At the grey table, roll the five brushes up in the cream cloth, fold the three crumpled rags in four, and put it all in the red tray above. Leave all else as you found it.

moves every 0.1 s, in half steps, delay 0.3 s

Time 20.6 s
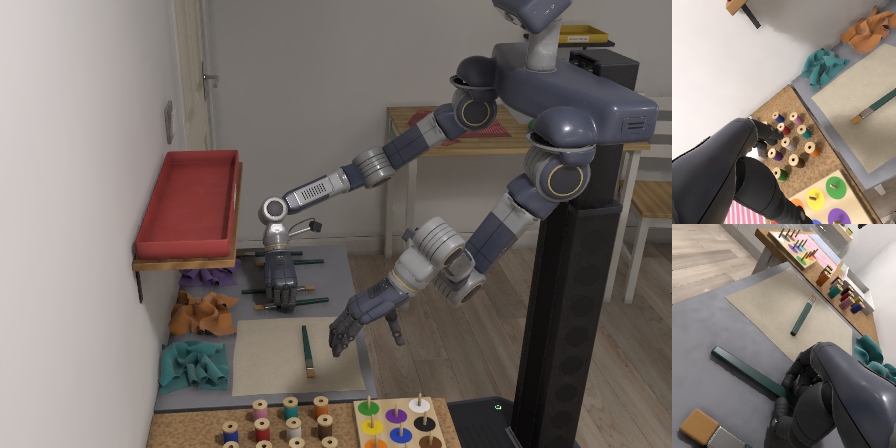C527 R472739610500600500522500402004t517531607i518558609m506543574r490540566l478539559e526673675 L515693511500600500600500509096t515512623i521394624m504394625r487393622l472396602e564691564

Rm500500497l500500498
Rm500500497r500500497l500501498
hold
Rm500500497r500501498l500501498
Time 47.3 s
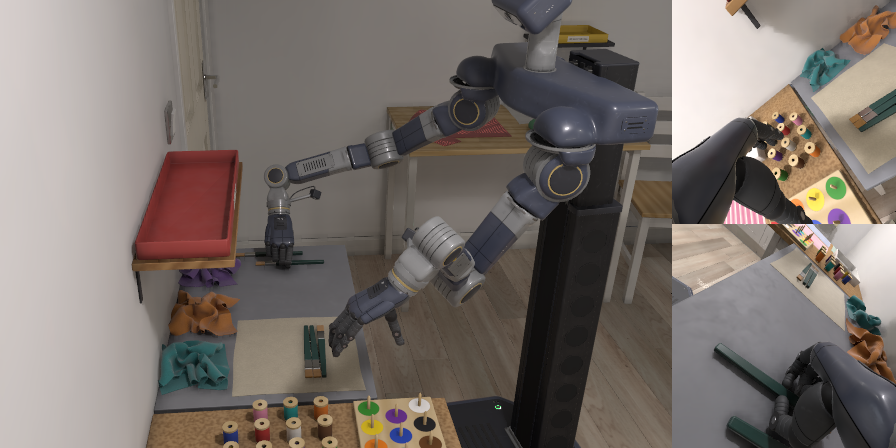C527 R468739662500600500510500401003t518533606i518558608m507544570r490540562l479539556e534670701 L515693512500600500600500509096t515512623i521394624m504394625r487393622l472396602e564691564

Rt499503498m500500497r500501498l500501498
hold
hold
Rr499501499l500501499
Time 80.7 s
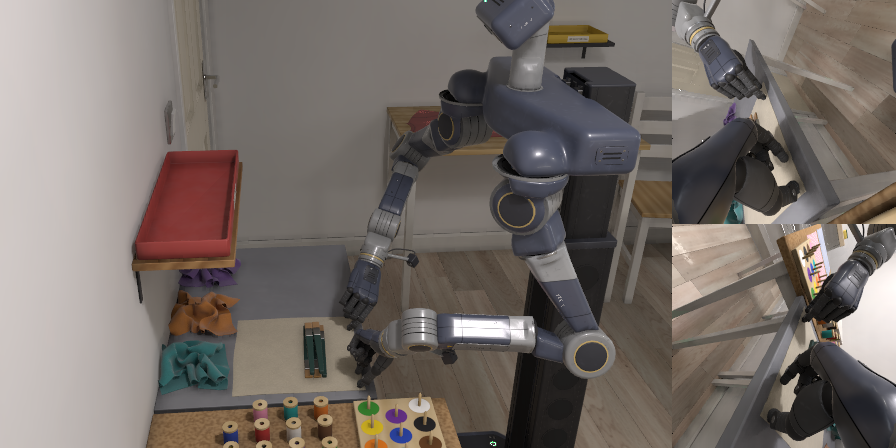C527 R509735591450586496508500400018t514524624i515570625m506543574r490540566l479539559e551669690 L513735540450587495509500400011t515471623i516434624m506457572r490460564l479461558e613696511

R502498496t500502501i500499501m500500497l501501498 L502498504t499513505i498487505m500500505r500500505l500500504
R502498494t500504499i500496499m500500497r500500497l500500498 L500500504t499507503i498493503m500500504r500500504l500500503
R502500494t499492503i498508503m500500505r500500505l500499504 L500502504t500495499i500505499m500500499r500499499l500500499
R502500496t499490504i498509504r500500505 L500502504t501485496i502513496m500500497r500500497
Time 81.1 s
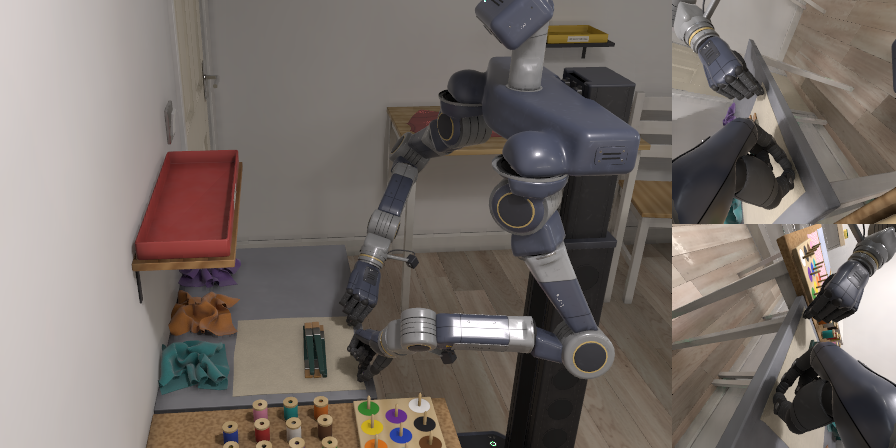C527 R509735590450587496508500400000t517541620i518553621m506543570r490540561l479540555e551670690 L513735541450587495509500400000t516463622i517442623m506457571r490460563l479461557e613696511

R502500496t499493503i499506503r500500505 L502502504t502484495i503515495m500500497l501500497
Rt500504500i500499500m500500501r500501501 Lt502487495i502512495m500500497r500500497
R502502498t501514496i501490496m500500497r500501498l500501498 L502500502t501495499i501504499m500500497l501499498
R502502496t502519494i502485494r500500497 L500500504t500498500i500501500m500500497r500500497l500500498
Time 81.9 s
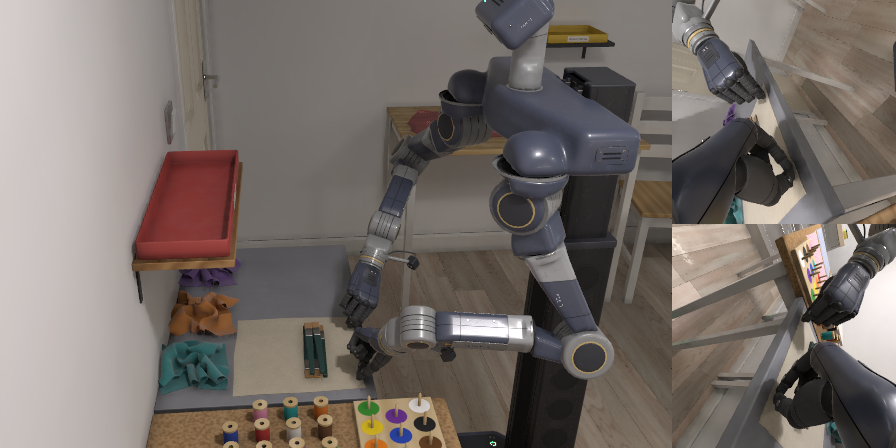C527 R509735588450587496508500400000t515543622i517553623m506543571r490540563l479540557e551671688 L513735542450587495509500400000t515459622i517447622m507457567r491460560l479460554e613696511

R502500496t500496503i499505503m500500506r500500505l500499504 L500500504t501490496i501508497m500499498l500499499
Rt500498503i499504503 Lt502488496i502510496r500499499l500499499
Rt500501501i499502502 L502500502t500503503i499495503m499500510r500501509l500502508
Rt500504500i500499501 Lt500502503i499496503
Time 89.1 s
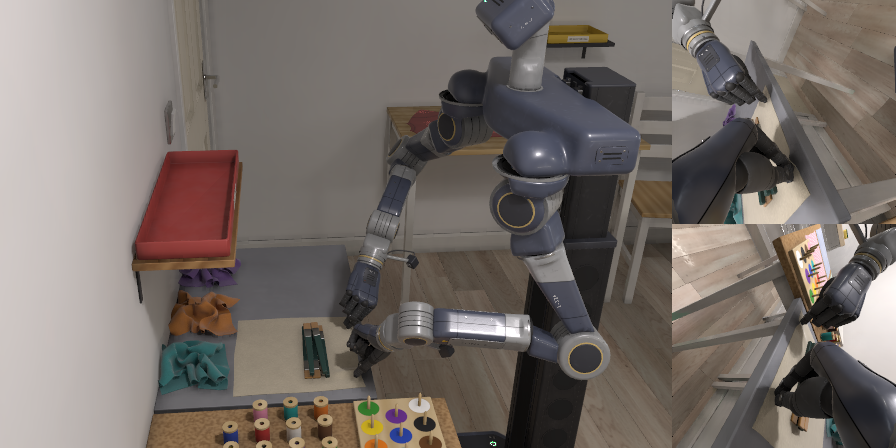C527 R509734587452588496509500400000t512544625i517551625m506545563r490543556l478542551e548671688 L513734544452588496509500400000t512457625i517449625m506455563r490457556l478458551e611697512

R494484498500500492500t504507496i502492497m500501498r499501498l500501499 L496482498502500494500t503500499i500499500m500501502r500501502l501501502
R494484500500500492500t503502498i501498499m499500500r500501500l500501500 L494482500502498492500t502501499m500502505r500502505l501502504
R494484500500500494500t502502498m500499504r500499503l501499503 L494482500500500492500m500501507r500502506l501502505
R494484498500500494500t502504498i501497499m500498505r500498505l501498504 L496484500500500494500t501495498i501505499r500501505l500501504
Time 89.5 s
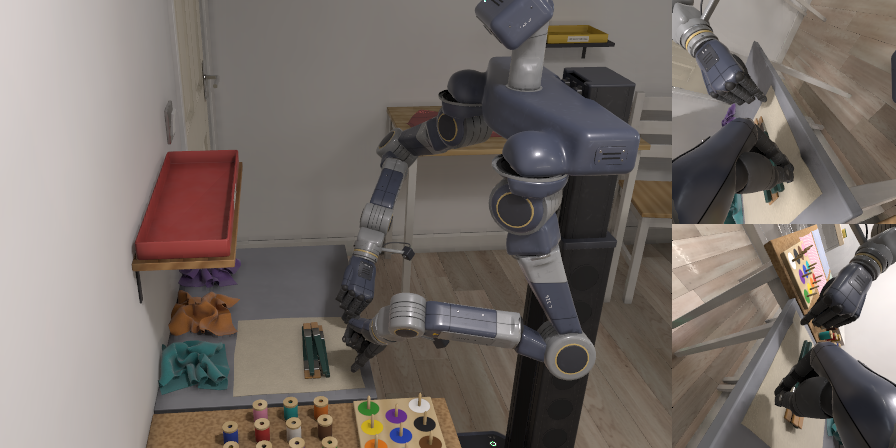C527 R507731587457590497509500400000t512543625i517551626m506545563r490543556l478542551e542666688 L511731543457590496509500400000t512457625i517449625m506455563r490457556l478458551e606699515

Rt501504498i501496499m500499504 L498490500500500496500m500500502r500500501l500500501
Rm500500502 Li501505498m500500499
R502498500 Lt502495498
Lr500500499l501500499
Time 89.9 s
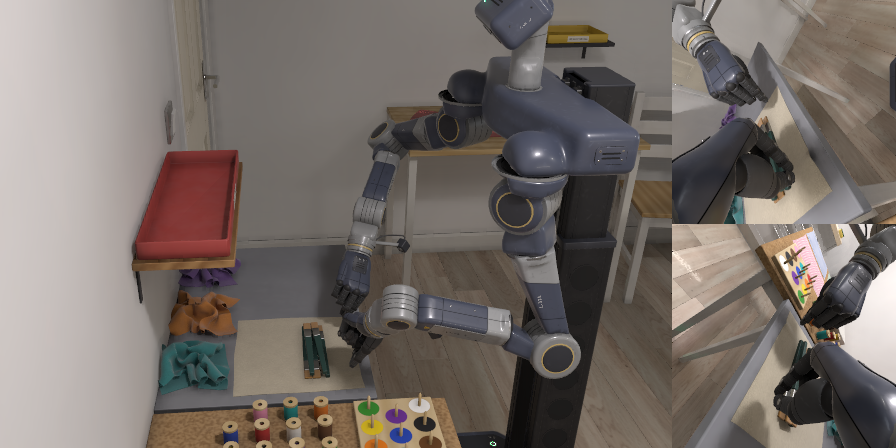C527 R506727587462593497509500400000t514541624i517552626m506544566r490542558l479541553e536660688 L510727543462592496509500400000t513459625i517447626m506456570r490459562l479461556e601701519

Ri500497499 Lm500500499
Rt501498501i500506502m500499505 Lt501495498r500500499
R502500500t500480503i500522503m499501524r500500501l500500501
Rt499466503i501542501m499521547r500500502l500500502 Li501504499l500499500
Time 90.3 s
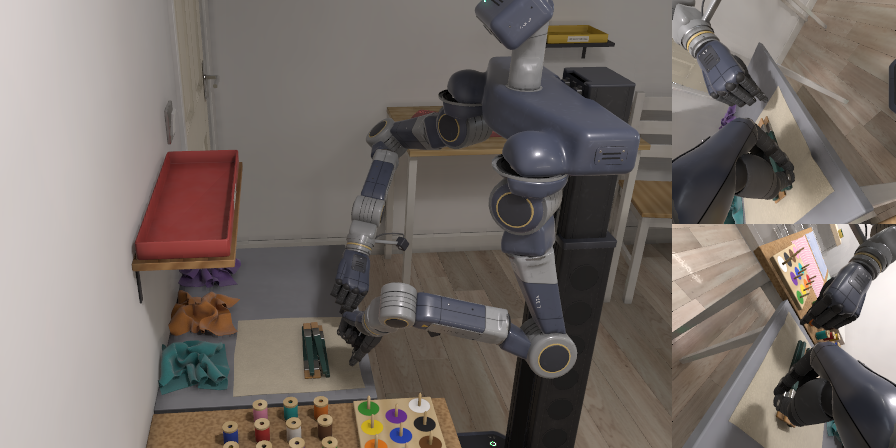C527 R506727587463593497509500400000t514541624i518551626m506544567r490541560l478540554e536659688 L510727543463593496509500400000t514459624i518448625m506456569r490459561l479460556e600702519

Rt501458500i506546497m500555550r500499505 Lt501496498
Rt501463496m501553531r500499505l500500502
Rm501535508r500499503
Ri502506498m501518499r500500502l500500502 Li500503499
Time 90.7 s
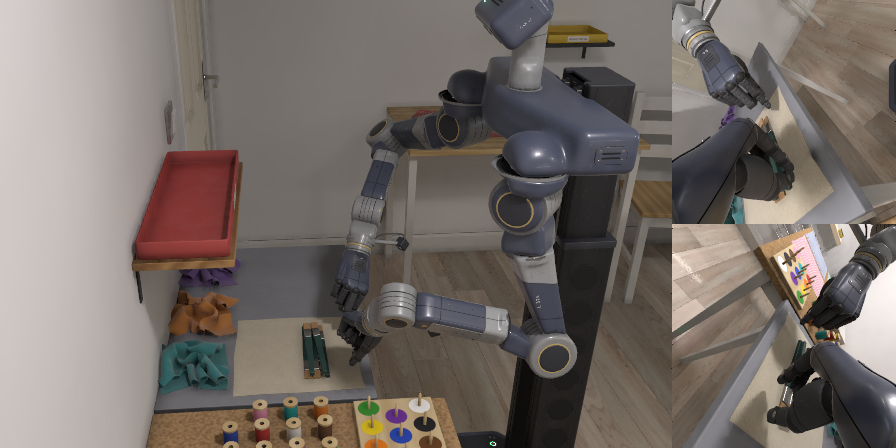C527 R506727587463593497509500400036t513516627i518581629m505553607r490541562l478540556e536659688 L510727543463593496509500400000t514459624i518448626m506456568r490459561l479460555e600702519

Rt500497499r500500501
Li501503499
Rt501501500i499500500 Lt501501500i500496501m500501503
Rl501499501 Lt500515503i500481504m499501518r500500501
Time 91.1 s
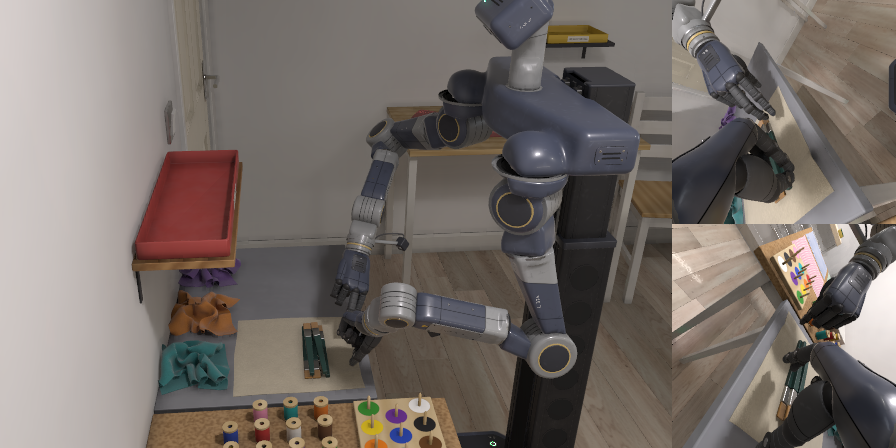C527 R506727587463593497509500400096t514487623i524605624m506603625r490540566l478540558e536659688 L510727543463593496509500400000t514459624i518449626m506456568r490459561l479460555e600702519

Lt498538502i502461502m498479546r500500502l500501501
Lt501546499i505453497m499453551r500501503l500501503
Lt502536497i505468496m501445534r500502503l501502503
Lr500501503
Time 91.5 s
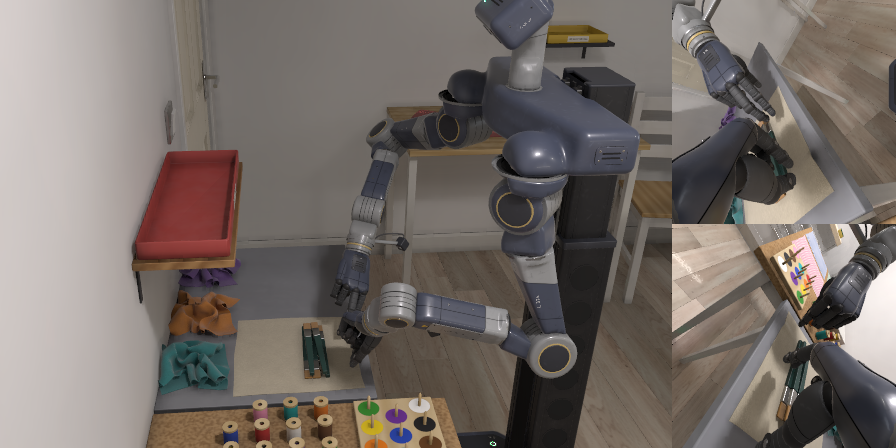C527 R506727587463593497509500400096t515488623i523605624m507606625r490540566l479539559e536659688 L510727543463593496509500400018t513475626i519429629m505456592r490459562l478460556e600702519

Lt500509498i502491497m501480500l500500502
Lm500489499
Rt500506502i500497501m500497501 Lt500495501i501500500m500502500
R502502500500500496500t500517502i500489501m500488500 L502502498500500496500t500489501i500509500m500512500
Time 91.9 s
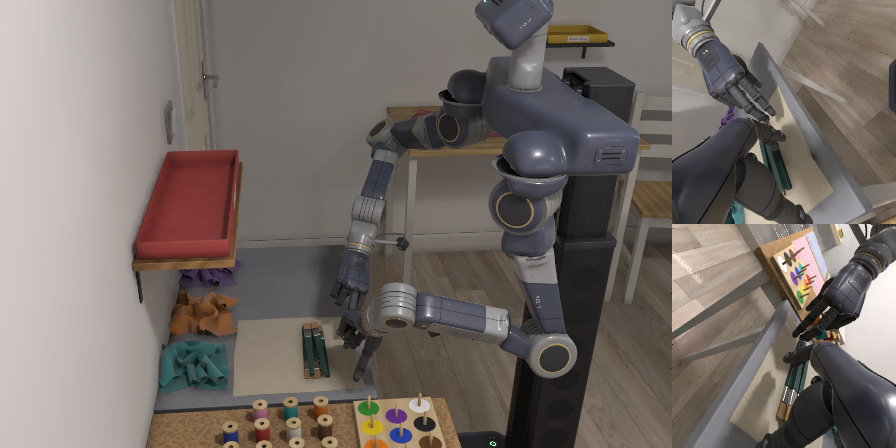C527 R506727587463593497509500400096t515488623i523605624m507606625r490540566l479539559e536659688 L510727543463593496509500400096t515511623i524398625m506401626r490460565l479462559e600702519

R502504500502500490500t500517501i500489501m500488500 L502504498502500490500t500487501i500510500
R502504500502500488500t500512500i501489500m500488500 L502504498502500488500t500487500i500509499m500512500
R502504500500500488500t500509499i501490499m500488500 L502504498500500488500t500488500i500510499m500511500
R502504502500500488500t500506500i500490500m500489500 L502504498500500488500t500494500i500510500m500505500
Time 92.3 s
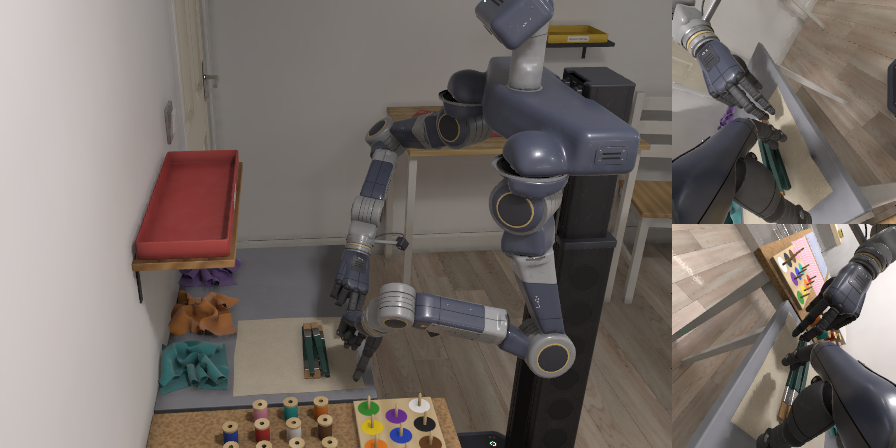C527 R506727587465594497509500400084t515499625i523597626m507598625r490540566l479539559e535659688 L510727543465594497509500400084t515504624i524404626m506405625r490460566l478461560e599702520

R504504502502500488500t500508500i499500500m500498500r500500499 L502504500502500488500t500494500i500506500m500504500
R504504500502500488500t500501500i500498500m500499500 L502504500502500488500t500497500i500501500
R502504500500500488500t500504500i500497500m500498500 L502504498500500488500t501491500i499503500m500505499r500499499l501500498
R502504500500500486500t500510499i500492500m500493499r500501498l500500498 L502504498500500486500t500499500i500502500m500501500r500499500l501500500
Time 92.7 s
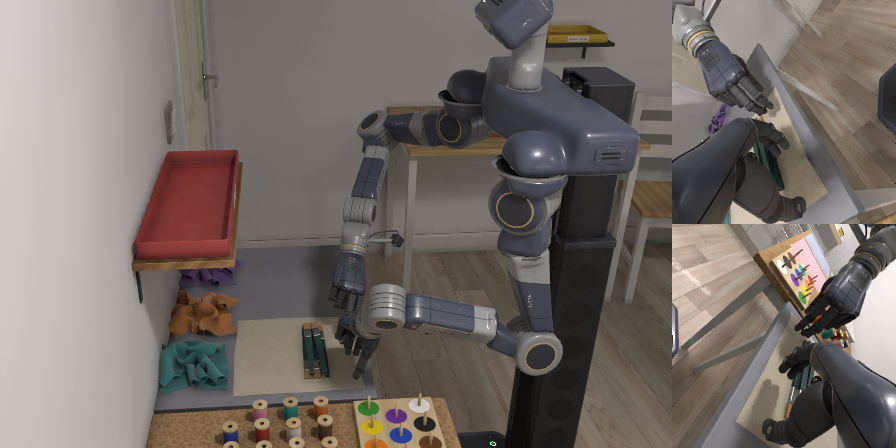C527 R507729588475597498509500400058t515512624i523585626m507585625r490540566l479539559e528652686 L511728543475597498509500400060t515491624i524417625m506416625r490460566l478461560e593703524

R502504502502500488500t500498500i500499500m500498500r500500501l500500501 L504504498502500486500i500501500m500499500r500500501
R504504500502500488500i500501500r500500501l500500501 L504506498502500488500l500500501
R502504500502500488500i500502500e486488492 L502504498500500488500
R502504500500500488500 L502504498500500488500
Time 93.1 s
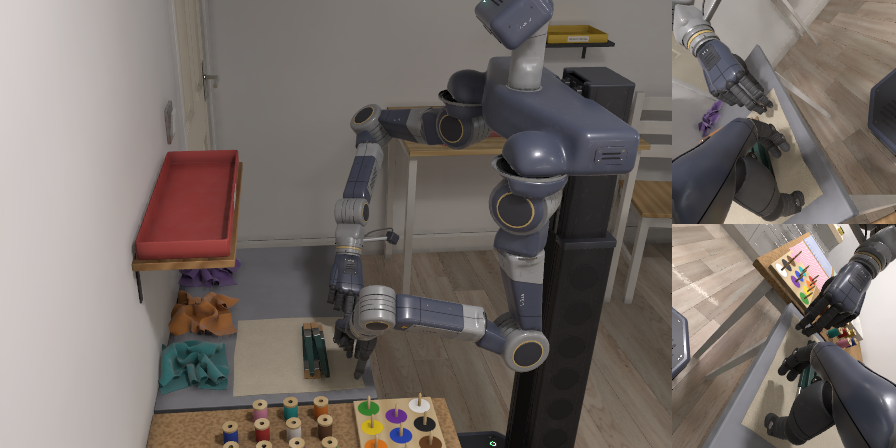C527 R507730588483599499509500400048t515518624i523581626m506581625r490540565l479539558e525649684 L511729543484599498509500400053t515486624i524419625m506419625r490460565l479461559e589704527

R502506500500500488500 L502504498502500488500
R504506502502500488500 L502504500502500488500
R504504502502500488500e494504492 L502506500500500488500
R502506500500500492500 L502508500500500492500
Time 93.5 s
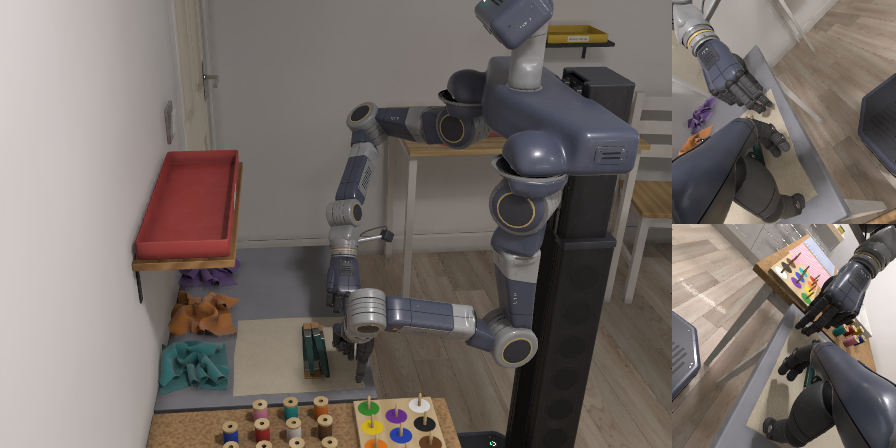C527 R507731588494600499509500400056t515511624i523583626m507582625r490540566l479539560e522647682 L512731542494600500509500400056t515489624i524418625m506418625r490460566l479461560e583704530

R500508500 L502508500
R502510498 L502508498
R502510498 L502510500
R502508500 L502508500
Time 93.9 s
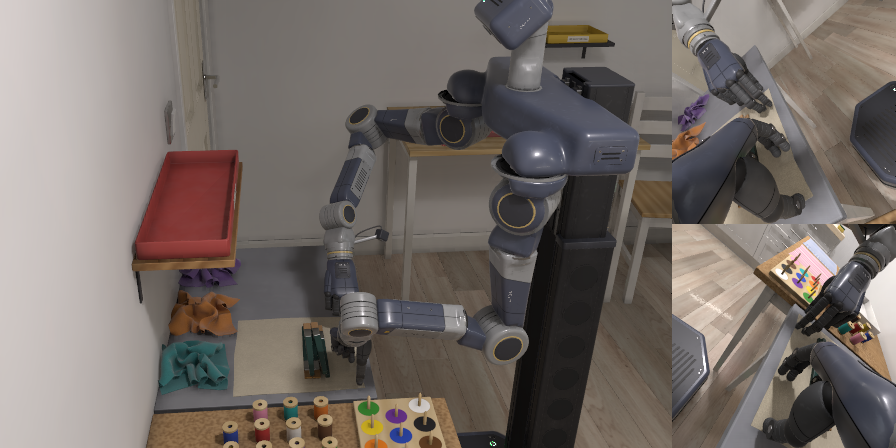C527 R508733588500600500509500400056t515511624i523583626m507582625r490540566l479539560e522649681 L512733542500600500509500400056t515489624i524418625m506418625r490460566l479461560e581704532

R502506500 L502506500
R502504500 L502504500
R502504500 L502504500
hold
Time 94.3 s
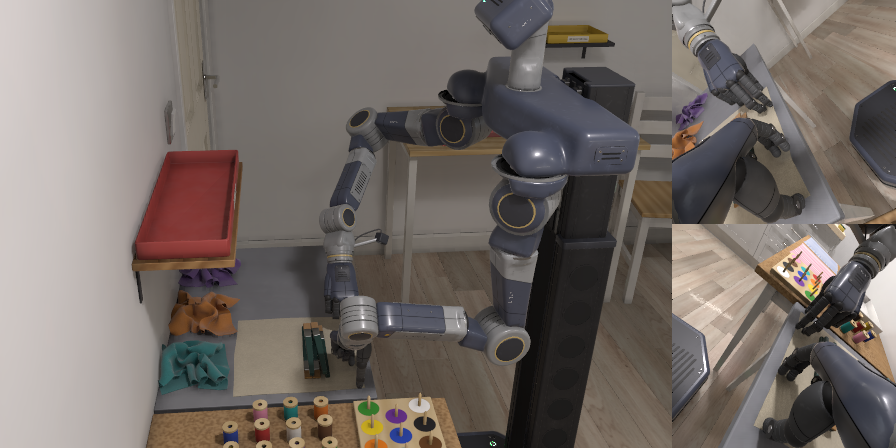C527 R508735588500600500509500400056t515511624i523583626m507582625r490540566l479539560e522650681 L512734542500600500509500400056t515489624i524418625m506418625r490460566l479461560e581704531

hold
R502502498t500502500i500498500m500499500 Lt500499500i500501500m500501500
Rt500506500m500498500r500500499 L502500500t500495500i500502500m500502500r500500499l500500499
R502502498t501514499i500494499m500494499r500500497l500500498 L502500502t500497500m500503500r500499500l500500499
Rt501521497i500490499m500491498l501500497 Lt500493500i500504500m500503500r500500499
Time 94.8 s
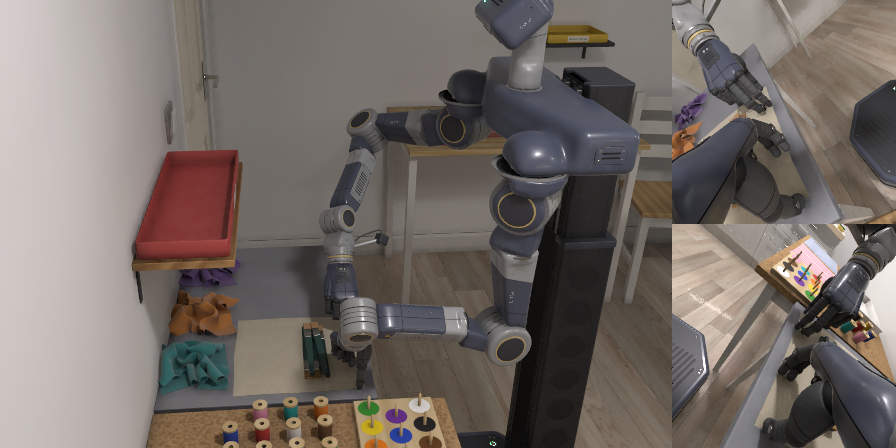C527 R508735588500600500509500400056t515511624i523582626m507582625r490540566l479539560e522651681 L512735543500600500509500400056t515489624i524418625m506418625r490460566l479461560e581704531

Rm500491498r500500497 Lt501486498i499508499m500507499r500500497l500499498
R502502500t500509499i500494500m500495500r500500498 Lt501483497i499509499m500509498l501500497
R502502498t500498501i500498500m500500501r500500499 L502500500t501489498i500507499m500507499r500500497l501499497
Rt499490502i500501500m500503501r500500502l500500502 L502500502i500504500m500504500r500500498
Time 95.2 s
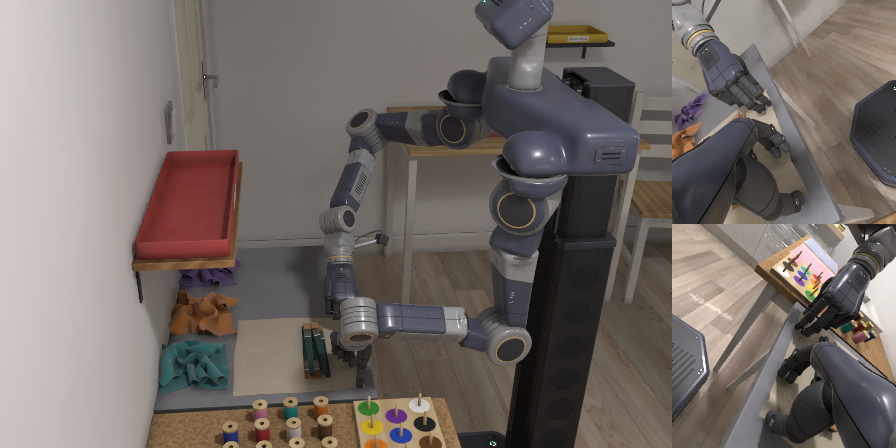C527 R508735588500600500508500400038t516523623i523577625m506576624r490540564l479539558e522651681 L512735543500600500509500400049t515484624i524420625m506420625r490460566l479461559e582704531

Rt499486502i500504500m500505501 Lt500503501i500500501m500500501r500500499l500499500
R502502498t499488501i500504501m500504501r500500502 L500500502t499509502i500496501m500497501r500500502l500500502
Rt500492501i500502501m500501501r500500502l500500502 L500500502t499511502i501495501m500496501r500499503l500500503
Rt500494501l500500501 Lt499509501r500499503l500500502
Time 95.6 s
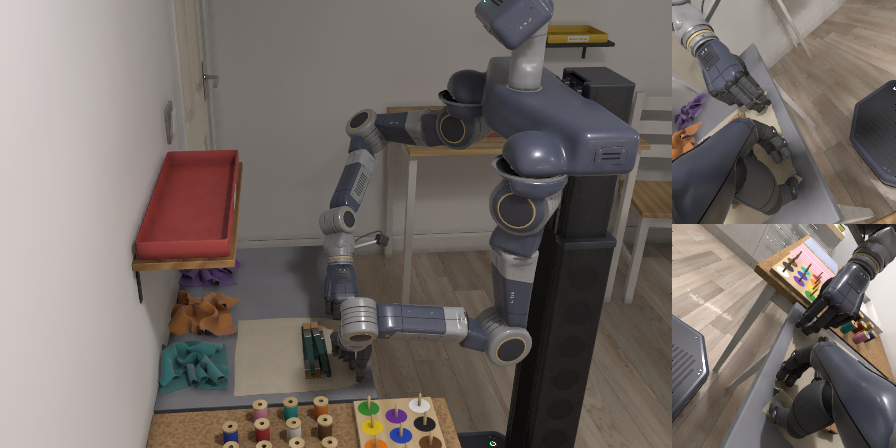C527 R508735587500600500509500400032t515526623i523573625m506573624r490540564l479539558e522651680 L512735543500600500509500400025t516470622i523430624m506429624r490460562l479460556e582704531

R502502500 L502500502i501496500r500500502l500500502
Ri501501501 Lt500504500l500501501
Rt501500500i501501500 Lt500501500i500499500m500501500
R502504500t501508499i500497499m500497499r500500499l500500499 Lt500499500m501500500
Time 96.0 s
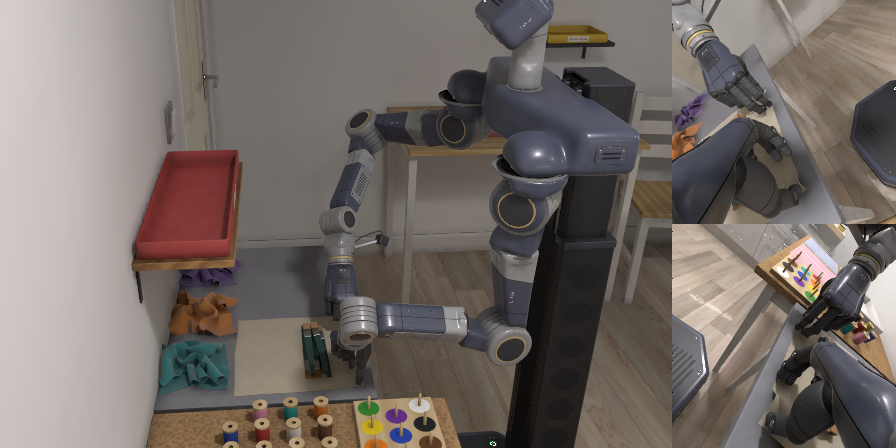C527 R508735587500600500509500400043t515517624i523575625m506575625r490540566l479539560e522651680 L512735543500600500509500400039t515479624i524426625m506426625r490459565l479460558e582704531

R502504498t501515498i499494499m500494499r500500497l500500497 L502500502t501493500i500503500m500502500
Rt501521496i499491499m499491498 Lt501485498i499506499m500505499r500500497l500500498
R502502498t501519495i499490498m499491497r500500497l501501497 L500500502t502479495i499510498m500509497l501500497
R502502498t501512497i500491499m500492498r500500497l501501498 L500500502t501481495i499510498m500510497r500500497
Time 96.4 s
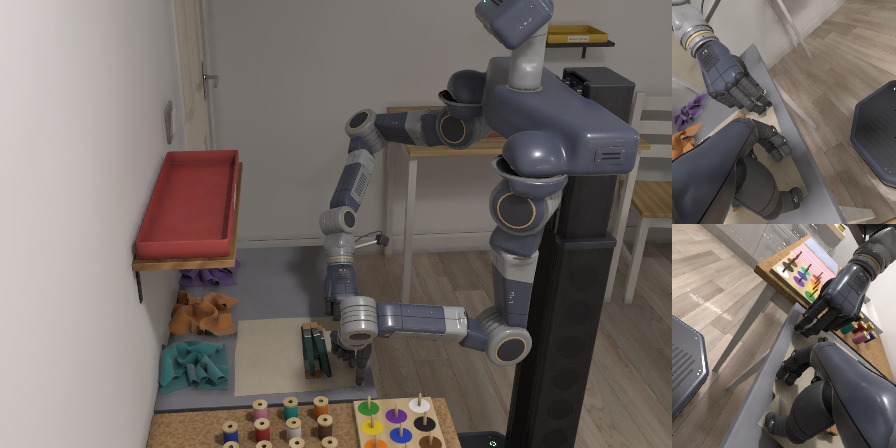C527 R508735587500600500509500400039t515519624i524573625m506573625r490540565l479539559e521651680 L512735544500600500509500400041t515481624i524425625m506426625r490460566l479461559e582704531

Rt500502500i500495500m500496500r500500497l501501498 Lt501489497m500507499r500500497l501499497
R502500498t499496503i500499501m500500502r500500497l500500498 L502500502t500498500i500503500
R502500498t499495503l500500498 L502500502t499503502i500501501m500500501l500500498
R502500498t499494502i501502501m500502501r499500500l501500500 L502500502t499507503i500499501m500498501l501500500
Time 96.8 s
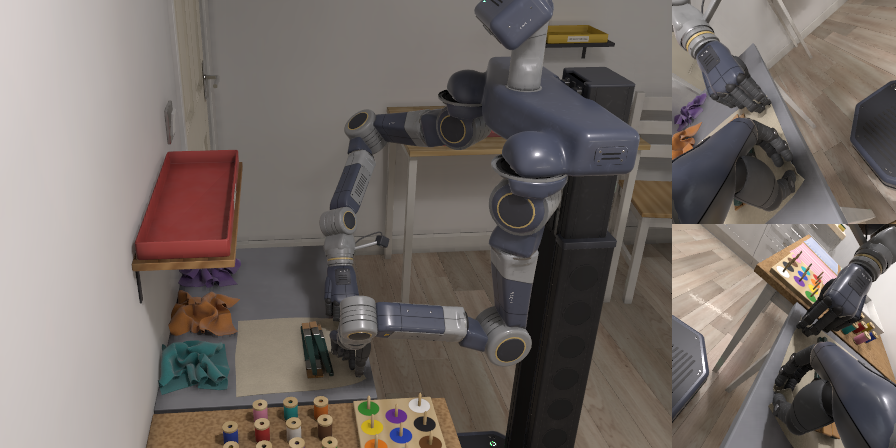C527 R508735586500600500508500400007t517540620i523562624m506562622r490540561l479540555e521651680 L512735544500600500509500400007t517458619i523436623m506437622r490460562l479461556e582704531

R502500498t500492502i501505501m500503501r500501504l501499502 L502500502t499511503i501497501m500496502r500500502l501501502
Rt499490501i501506501m501505501r500500504l500499506 Lt499513503i501495501m500495502r500501503l500502503
Rt500491501i501506501r500499503 Lt499510502r500500502l500501503
Rt500493501i500505501r500500502 Li501496501r499500502
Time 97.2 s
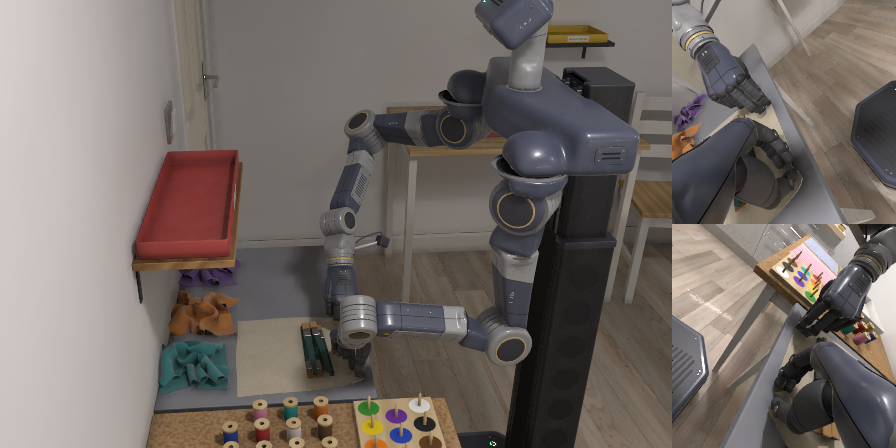C527 R508735586500600500508500400013t515534623i523562624m506564624r490540560l479540554e521651679 L512735545500600500509500400011t516463622i523436624m506436623r491460561l479460555e582704531

Rt500495501i500505501r500500502 Lt500505501i500497501r499500502
Li500497501l500500501
Rt500497501r500500502 Lt500504501r500500502l500500501
Lt500504501
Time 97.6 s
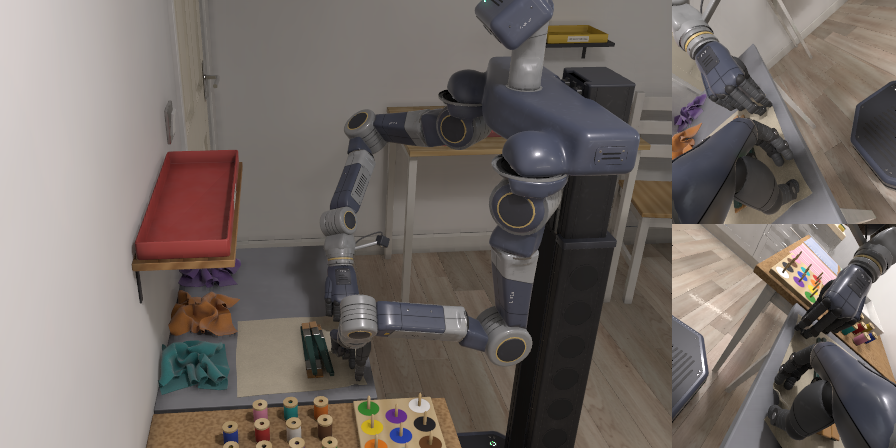C527 R508735586500600500509500400028t515525624i523567625m507568625r490540564l479539559e521651679 L512735545500600500509500400025t515472624i524432625m506432625r490460564l479461558e582704531

Lr500499501l500499501
Lt500504500
Rt500498500i501501500 Lt500504500
hold
Rt500499500
Lt500499500
Rt500501500 L502500500i501498500
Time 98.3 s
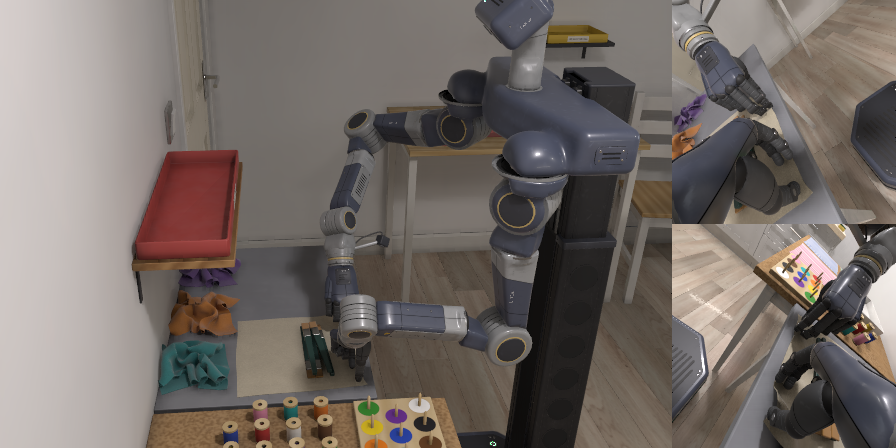C527 R508735586500600500509500400029t515524624i524569625m507568625r490540566l479539559e521651679 L512735545500600500509500400029t515476624i524431625m506432625r490460566l479461560e582704531

R502504498t500508498i499497499m499497499r500501499l500500499 L502498500t500498500
Rt501515496i499493498m499493498r500500497l500500497 L502494500
R502502498t502521494i499490498m499491497 L500492500i500501500
Rm500493498r500500497l501500497 L500492500t500502500i499500500m500497500
R502500498t501509497i499494499m500495499r500500497l501501498
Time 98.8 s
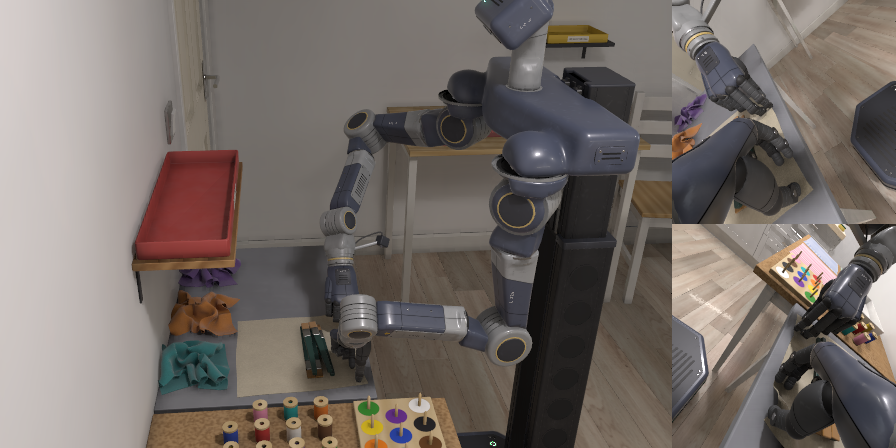C527 R508735586500600500509500400024t515528623i524568625m506567624r490540566l479539559e521651679 L512735545500600500509500400030t515475624i524430626m506432625r490460566l479461560e582704531

Rt500505499i499495499m500496499r500500497l501501498 L502496502t500504500i500497500m500496500
Rm500496499r500500497l500500498 L502498502i500497500
R502498496t500504499i500496499m500496499r500500497l500500498 L502500502t500504500i500496500m500496500
Rt500505499i500496499m500496499l500500498 L502500502t500503500i500497500
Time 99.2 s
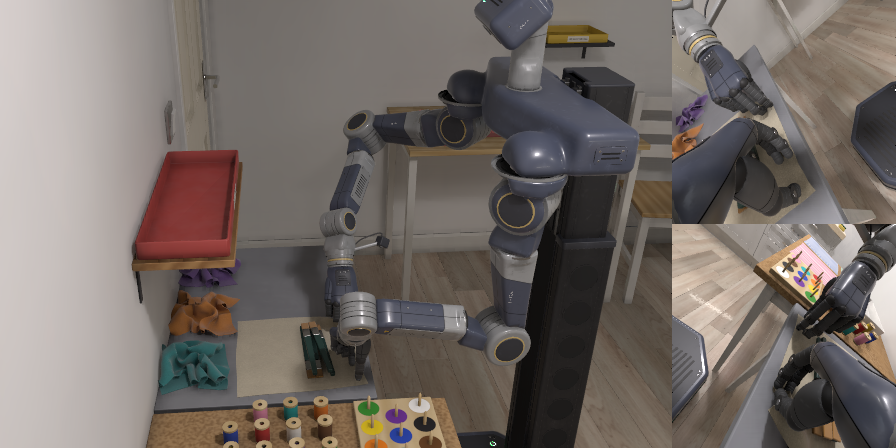C527 R508735585500600500509500400000t517546618i522558623m506557622r491540561l479540555e520651679 L512733545500600500509500400033t515477624i524429626m506429625r490460566l479461560e581704531

Ri500495499m500495499r499501498l500501498 L502500504t500505500i500496500m500495500
R502500498t500506498 Li500497500m500497500
Rt500507498i499494499m500494498r500501499l500501499 L502498502t500505500i500496500m500496500
R502500498m500494498r500501499l500501499 L500498502i500497500
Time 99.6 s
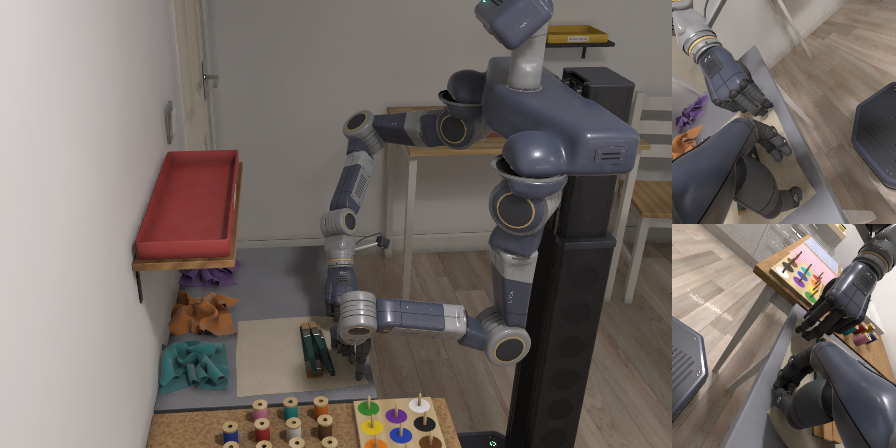C527 R508735585500600500509500400000t517547619i523556623m506557623r491540558l479540553e520651678 L512733546500600500509500400041t515481624i524425626m506425625r490460566l479461560e582704531

Rt501508497m500494498 L500500502t500504500i500495500m500496500
R502500498t501509496i499494498m499493497r500501499 L502500502m500497500
Rr500501499 L502500502i500498500
R502500498i499494498r500502499 L502502500
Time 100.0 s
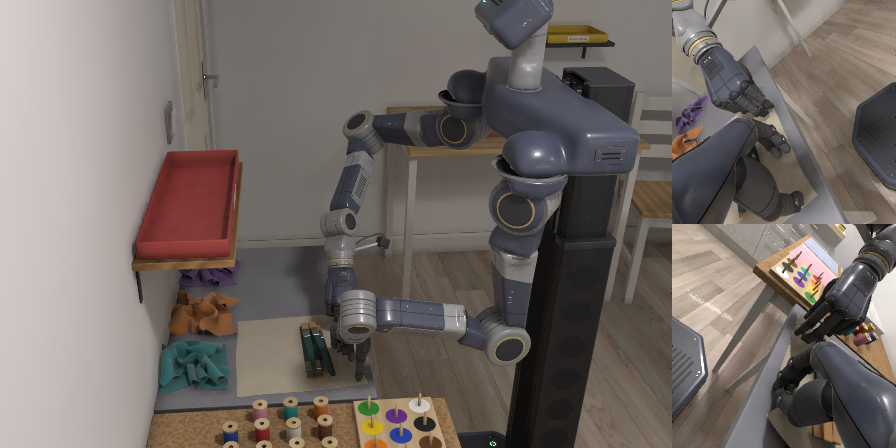C527 R508735585500600500509500400000t516546620i523555624m506556624r490541557l478542551e520651678 L512733546500600500509500400050t515486624i524421626m506421625r490460566l479461560e581704531

Rm500493497 L502506500
Rt501510496 L502508500
Ri499494498 L502506500
L502504500
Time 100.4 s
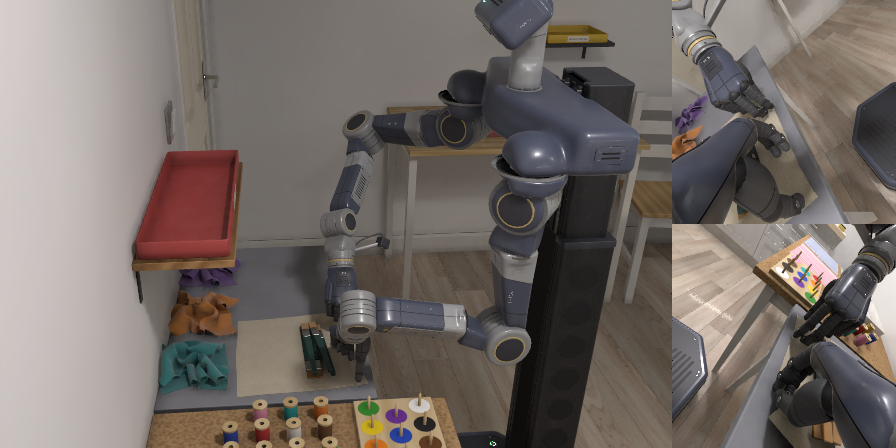C527 R508735584500600500509500400000t516546621i523554624m505555623r490543556l478542551e520651678 L512734547500600500509500400055t515488624i524418626m506418625r490460566l479461560e582704531

Rm500493497 L502504500
Rt501511496i499493498 L502504498
L502506498
Rm499492496
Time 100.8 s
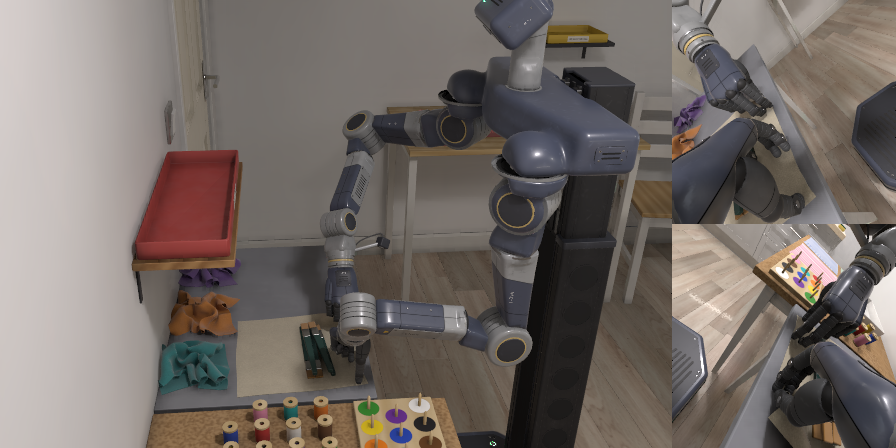C527 R508735584500600500509500400000t516546621i523554624m506555624r490543556l478542551e520651678 L512735547500600500509500400055t515488624i524418625m506418625r490460566l479461560e582704531

Rt501512495i498493497 Li500499500
Lm500499501
Lt501501500
Lt500499500i500501500m500501500
hold
L502506500t500498500
Lt501489500i500505500m500505500r500500498l500500499
Lt501481498i499509500m500508499r500500497l501500497
Lt502479497i499510499m500510498r500500497
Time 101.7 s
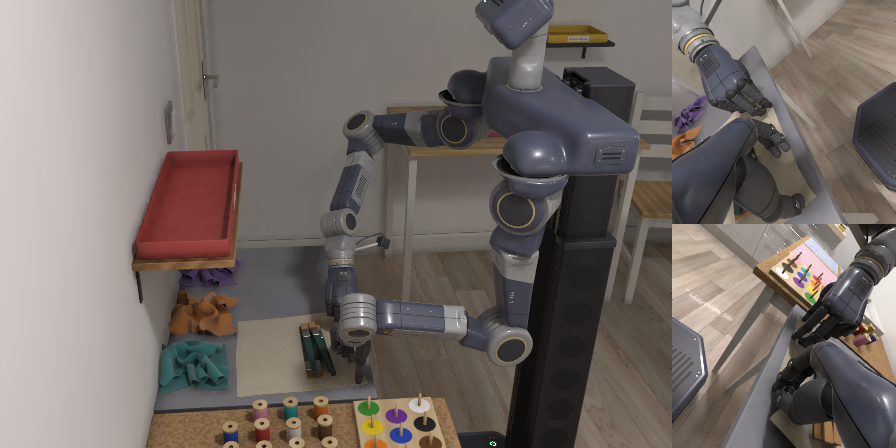C527 R508735584500600500509500400000t516546622i523554624m505554624r490543556l478542551e520651678 L512735547500600501509501400055t515488624i524419625m506419625r490460566l479461560e582704531

Lt501486497i499510499m500508499r500500497l501499497
L500504498t500496499m500505500r500500497
L502504498t499502501i500505500l500500498
L502504498t499505501i500502500m500500501r500500499
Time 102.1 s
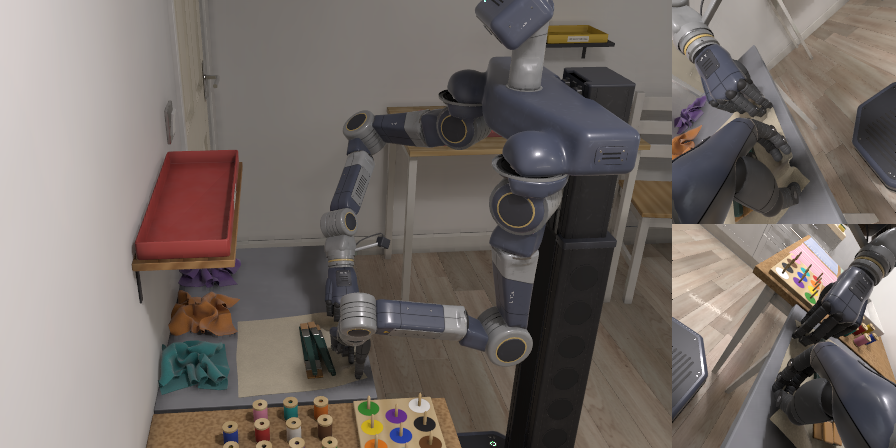C527 R508735584500600500509500400000t516546622i523554624m505554624r490543556l478542551e520651678 L512735547500600501509501400027t516469622i523426625m506428624r490460563l479461557e582704531

L502504498t499509502i501498501m500496501r500500502l500500502
Lt500512502i501495501m500493501r500501503l501501503
Lt500511502i501494501m500493501r500501503
Lt500510501i500493501m500494501r500500502l500501502
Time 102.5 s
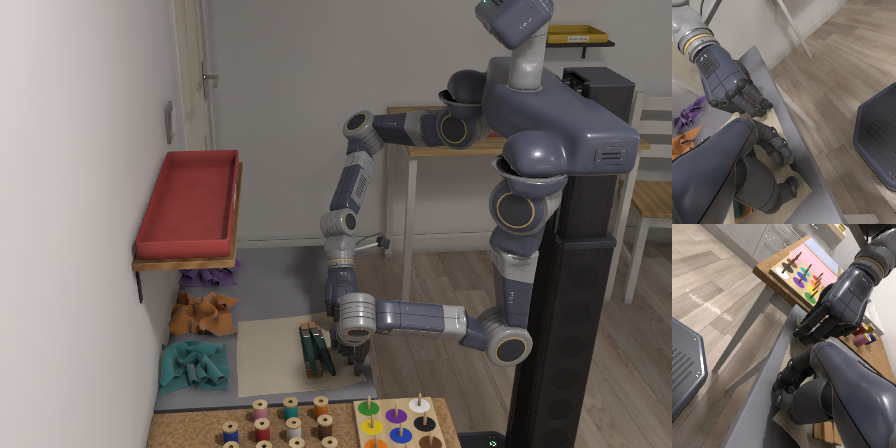C527 R508735584500600500509500400000t516546622i523554624m505554624r490543556l478542551e520651678 L512735548500600501509501400024t516469623i523429625m506431624r490460561l479460555e582704531

Lt500509500i500494500m500496500r500500502
Lt500508500i500495500m500497500l500500501
Lt500504500i501497500m500499500r500499501l500500501
Lt500499500i500499500
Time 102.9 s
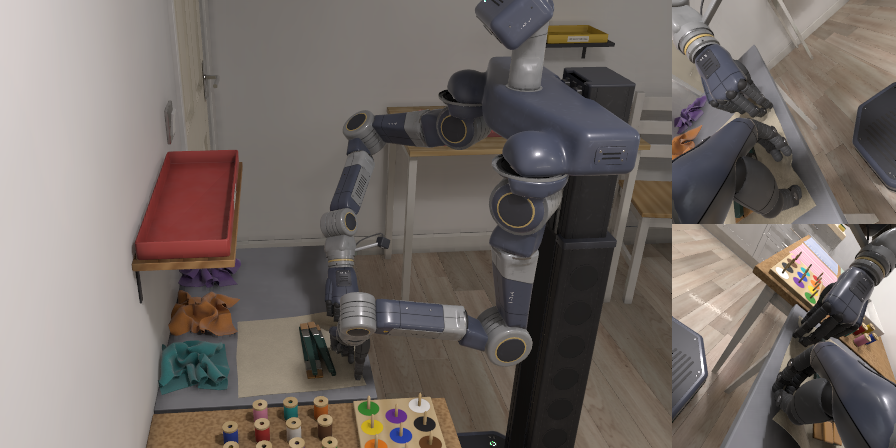C527 R508735584500600500509500400000t516546622i523554624m505554624r490543556l478542551e520651678 L512735547500600500509500400040t515480624i524426625m506424625r490461564l479461558e582704531

L502506500t501492500i500503500m500503500r500499499l500499499
Lt501486498i500506499m500506499r500500497l501500497
Lt501482497i499508499m500508498l501499497
Lt501484496i499508499m500508498r500500497
L502504498t500493499m500504500r500500497l501499498
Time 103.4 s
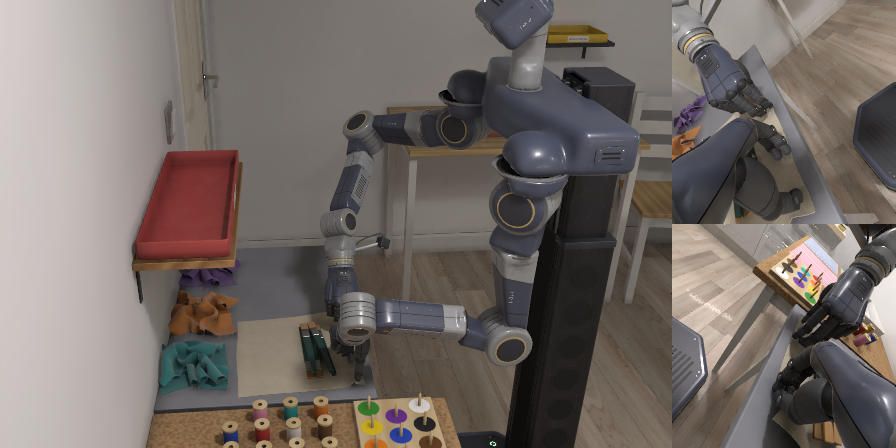C527 R508735584500600500509500400000t516546622i523554624m505554624r490543556l478542551e520651678 L512735548500600500509500400043t515482624i523424625m506424625r490460566l478461559e582704531

Lt500501501i500503500l500500498
L502504498t500505502i500501501m500499501r500500499
Lt499509502i501499501m500497501r500500502l500500502
Lt499512502i501496501m500496501r500500504l500501503
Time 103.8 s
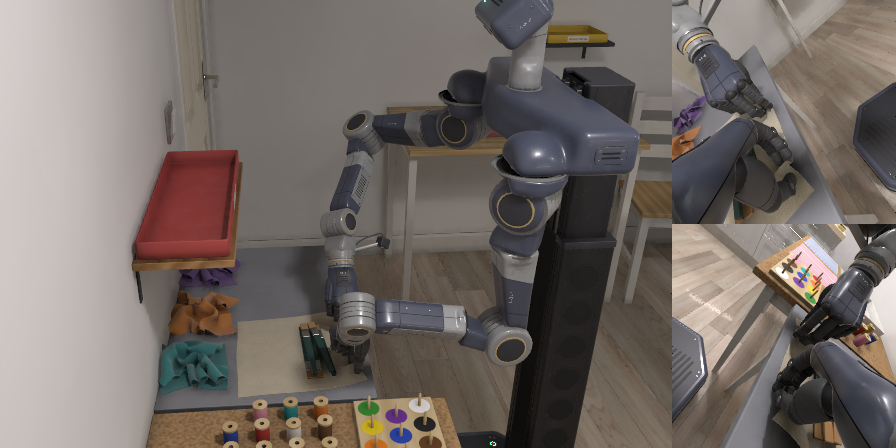C527 R508735584500600500509500400000t516546622i523554624m505554624r490543556l478542551e520651678 L512735548500600500509500400017t516464621i523431624m506433623r490460562l479460556e582704531

Lt499511502m500496501r500500504l500502503
Lt500509501i501495501l500501502
Li500497501m500499501r500500502l500500502
Lt500506501m500500501
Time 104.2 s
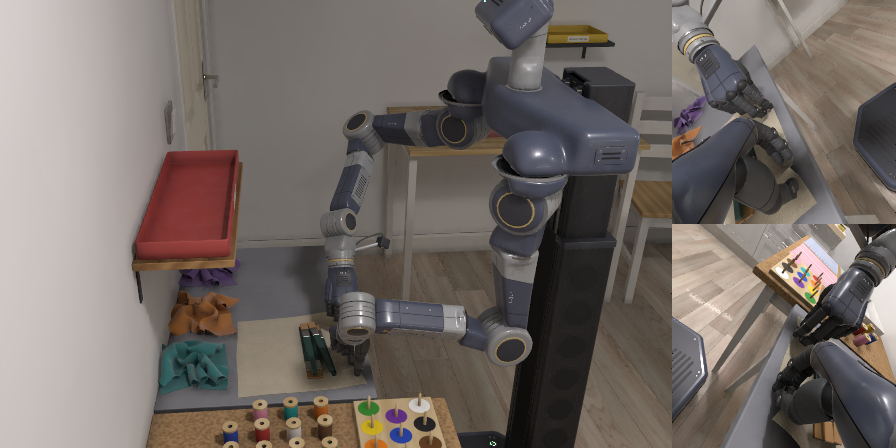C527 R508735584500600500509500400000t516546622i523554624m505554624r490543556l478542551e520651678 L511735548500600501509501400028t515473623i523431625m506430625r490460564l479461557e582704531

L502506500t500502501i500499501m500501501
Lt500495500i500501500m500502500
L502506500t501485497i500506499m500506498r500500497l501499498
Lt502479495i499509498m499509497
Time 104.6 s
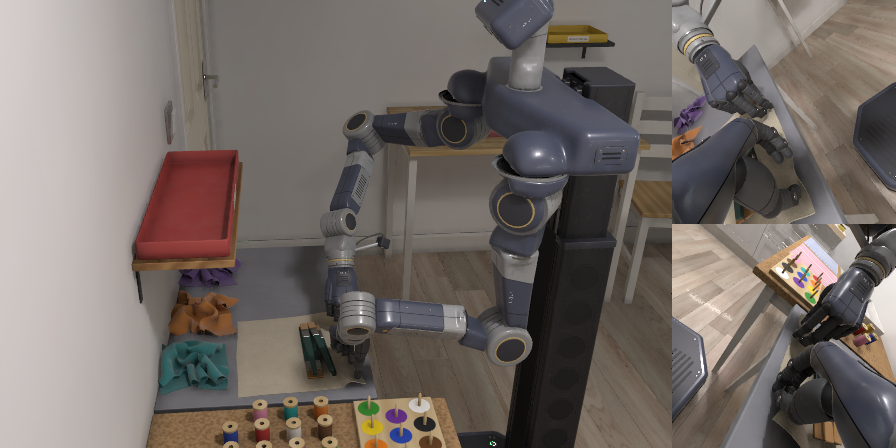C527 R508735584500600500509500400000t516546622i523554624m505554624r490543556l478542551e520651678 L511735548500600500509500400034t515479624i523430625m506429625r491460566l479462559e582704531

Lt501486497i499507499m500506498r500500497l501499497
Lt500497500i500504500m500502500r500500497
Lt499504502l500500498
Lt499505502i500501500m500499501
